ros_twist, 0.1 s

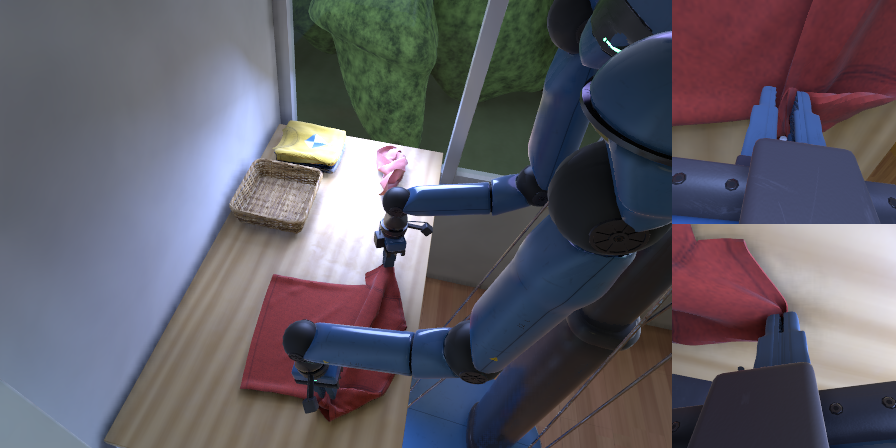R 312 -170 25, -3 6 -100, 45 -89 -7, 2. L 361 226 24, -24 -2 -97, -97 -8 24, 15. Base. Camera 256 602 1036, 18 -64 -75, -95 -30 3

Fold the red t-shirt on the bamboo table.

right_twist: {linear: {x: 0.000, y: 0.000, z: 0.000}, angular: {x: 0.00, y: 0.00, z: 0.00}}
right_gripper: {position: 0.000}
left_twist: {linear: {x: 0.000, y: 0.000, z: 0.000}, angular: {x: 0.00, y: 0.00, z: 0.00}}
left_gripper: {position: 0.015}
cmd_vel: {linear: {x: 0.000, y: 0.000}, angular: {z: 0.00}}
